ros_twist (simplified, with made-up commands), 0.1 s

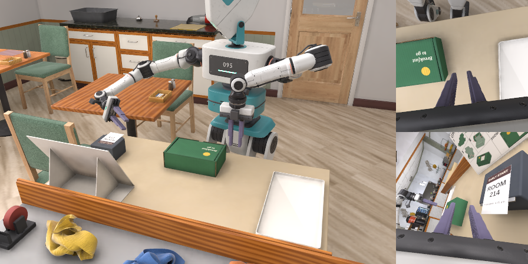R 467 -386 130, 33 92 -22, 21 -30 -93, 36. L 411 184 163, 0 0 -100, -22 98 0, 26. Base. Camera 1542 728 845, -75 -48 -45, -54 84 -1

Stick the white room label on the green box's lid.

right_twist: {linear: {x: 0.005, y: -0.262, z: -0.036}, angular: {x: 0.36, y: 0.66, z: -0.72}}
right_gripper: {position: 0.030}
left_twist: {linear: {x: 0.000, y: 0.000, z: 0.000}, angular: {x: -0.02, y: 0.01, z: 0.00}}
left_gripper: {position: 0.026}
cmd_vel: {linear: {x: 0.000, y: 0.000}, angular: {z: 0.00}}
